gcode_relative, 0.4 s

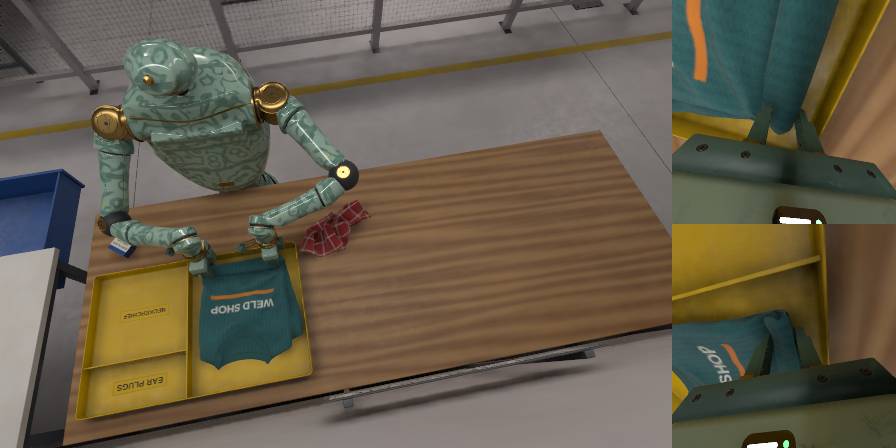R 470 -71 31, 17 2 -99, -99 -4 -17, 32. L 459 154 31, 16 0 -99, -99 -4 -16, 32. Base. Camera 874 339 1137, -42 4 -91, 14 99 -3

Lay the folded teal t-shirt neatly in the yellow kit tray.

T1 G91 G1 X-3.4 Y0.0 Z4.6 A0.0 B7.3 C0.0 S35.2
T2 G91 G1 X-3.5 Y-0.8 Z4.0 A-0.4 B7.1 C-0.1 S35.3
